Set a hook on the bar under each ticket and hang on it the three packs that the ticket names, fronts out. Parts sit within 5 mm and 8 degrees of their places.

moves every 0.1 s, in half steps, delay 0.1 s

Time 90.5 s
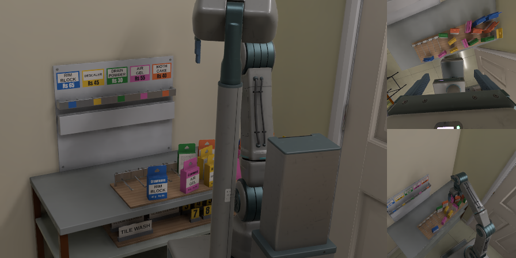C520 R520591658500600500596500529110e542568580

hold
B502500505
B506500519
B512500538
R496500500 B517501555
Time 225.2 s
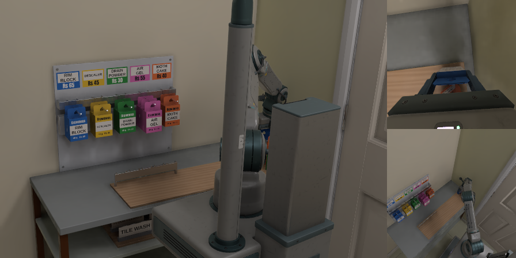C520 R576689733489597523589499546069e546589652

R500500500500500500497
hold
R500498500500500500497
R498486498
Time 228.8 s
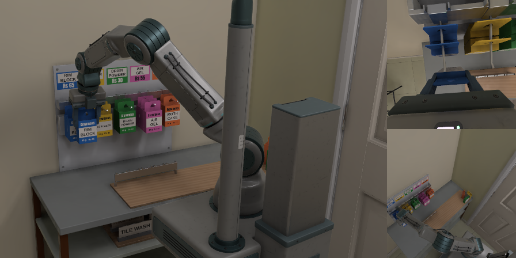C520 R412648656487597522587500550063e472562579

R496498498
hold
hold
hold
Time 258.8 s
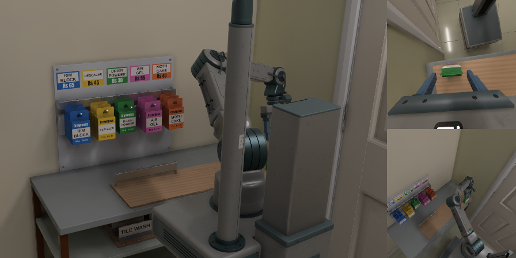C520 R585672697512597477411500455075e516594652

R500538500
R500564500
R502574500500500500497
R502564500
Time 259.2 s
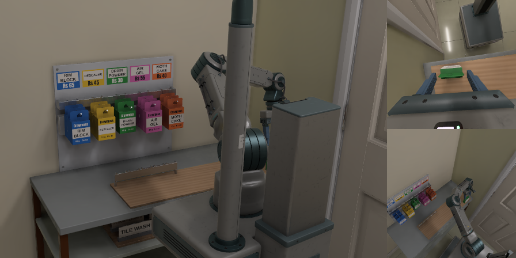C520 R585679697512597477411500455075e516597653

R500542500502500500497
R498520500
R498506500500500500497
hold
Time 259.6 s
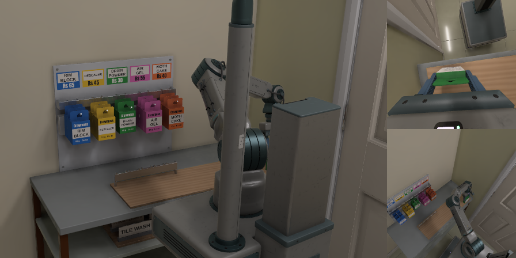C520 R585689697512597477411500455069e517602655

R502498500500500500497
hold
R500498500500500500497
hold
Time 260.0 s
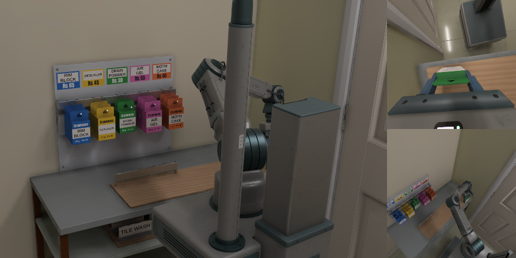C520 R585689697511597477411500455063e517602655

R500498500
R498486498500498500500
R490472499500492500500
R461458496500472500500e453470476
R431454489500452500500e426452459
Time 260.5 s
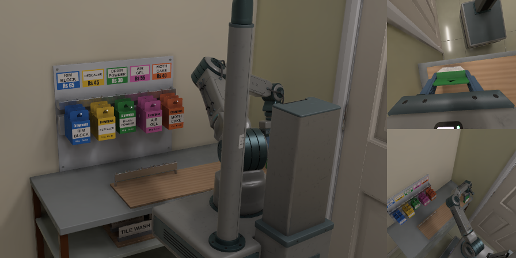C520 R584686697512597477412500453063e516600654

R402458486500432500500
R390464485500422500500
R382468486500418500500
R380468486500416500500
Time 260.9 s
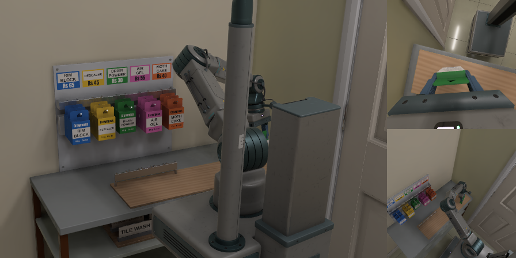C520 R566678694521597485441500420063e499588643

R380468486500416500500
R380468486500416500500
R380470486498416500500e463442409
R378470486498416500500
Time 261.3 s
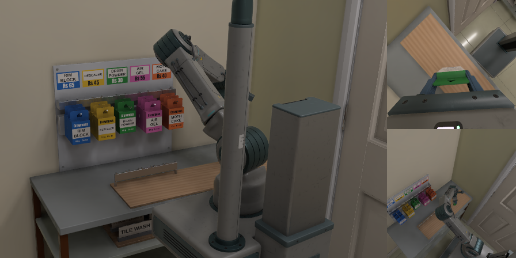C520 R541671691526597500498501400063e487573624

R378468486500418500500
R378468486500418500500
R378468486500416500500
R374470486500416500500
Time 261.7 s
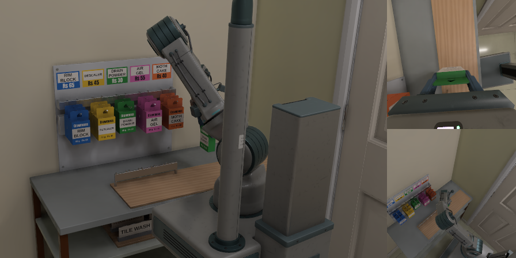C520 R515664688522597514555500416063e484562607

R374468484500416500500
R374468484500416500500
R376468484500416500500
R376468482498418500500
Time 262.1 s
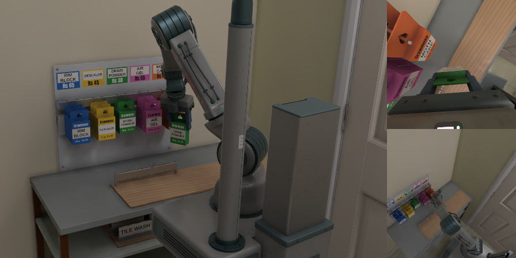C520 R489658685510596524593500464063e488554596

R378468482500420502500
R382470484500422502500
R400476486500432500500
R418480488500446500500e498502504
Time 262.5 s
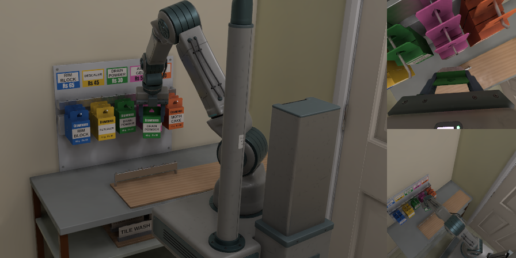C520 R463651681495597526598500521063e493550594

R445486491500464502500
R467490493500478502500
R486496497500490500500
R496498498500496500500
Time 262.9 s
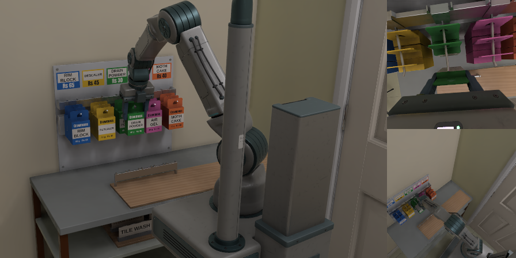C520 R451648678488597523587500549063e493551595

hold
hold
hold
hold
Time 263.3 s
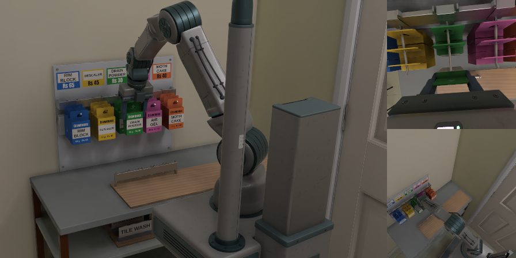C520 R450648678487597523586500550063e493551595

R500500502
hold
R500502502
hold
hold
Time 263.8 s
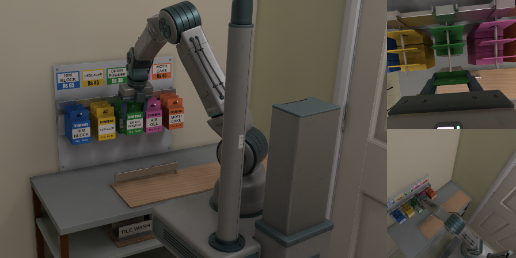C520 R450648678487597523586500550063e493551595

hold
R497502506
R491508515
R488512523
R486512525
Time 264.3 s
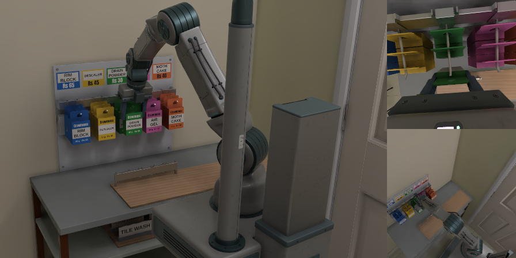C520 R449650680487597523587500550063e492552596

R486510523
R488512521
R492510517
R495506511
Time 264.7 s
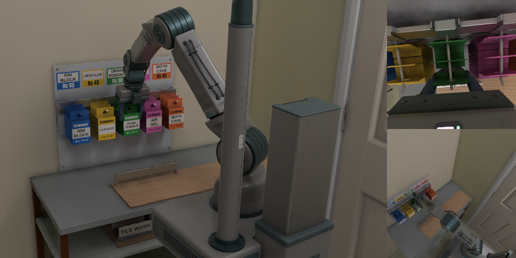C520 R446652685487597523587500550063e489556601

hold
hold
hold
R500500500500500500512
hold
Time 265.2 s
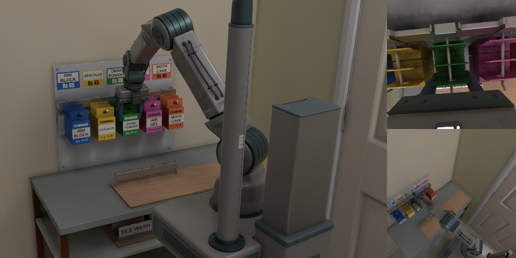C520 R446652686487597523587500550063e488557602

hold
hold
R504494496
R507482489
R514460477
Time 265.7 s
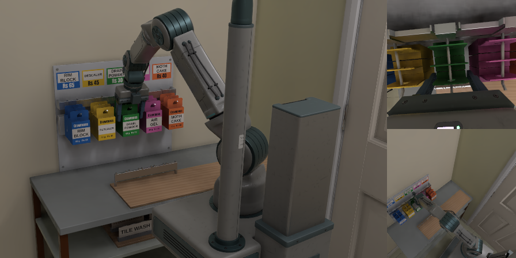C520 R446652686487597523587500550075e488556601

R522436460
R536426436
R550428415
R555442406500500500535
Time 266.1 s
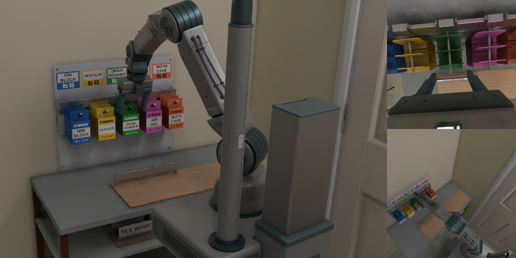C520 R450641678487596523586500550075e496548593

R553458406
R545474423
R531484447498500498500
R517492470
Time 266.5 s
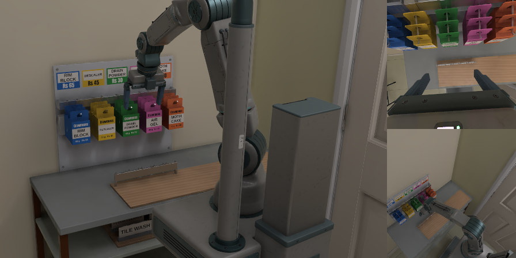C520 R461631660487596523586500550110e514538579

hold
hold
hold
hold
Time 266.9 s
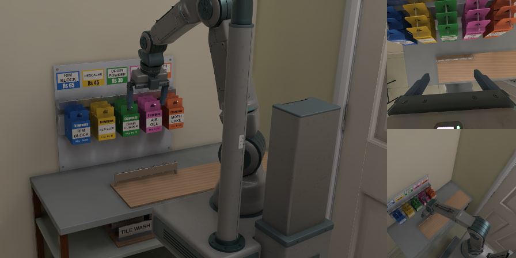C520 R463630656487597523586500550110e518537577

hold
hold
hold
hold
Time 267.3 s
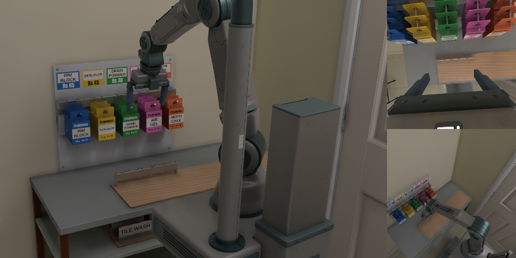C520 R463630656487597523586500550110e518537577

hold
hold
hold
hold
